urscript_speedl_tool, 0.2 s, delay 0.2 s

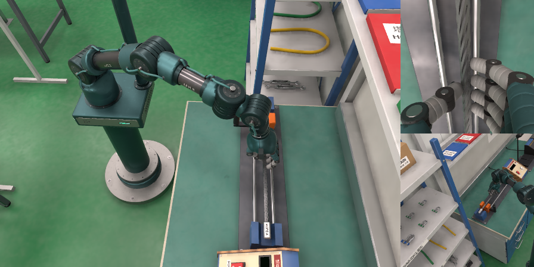R 174 880 521, 21 98 -2, 97 -21 -11, 8, tips 0 -15 144, 35 11 147, 12 12 146, -12 12 146, -35 12 146. Camera 975, -4 81 58, 100 5 0

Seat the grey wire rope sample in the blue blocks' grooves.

speedl(in_tool([0.000, -0.003, 0.005, 0.00, 0.00, 0.00]), a=5)
rq_move(255)
set_thumb([0.000, -0.005, 0.005])
set_index([0.000, -0.005, -0.001])
set_middle([0.000, 0.000, 0.000])
set_ring([0.000, -0.004, -0.005])
set_little([0.000, 0.000, 0.000])
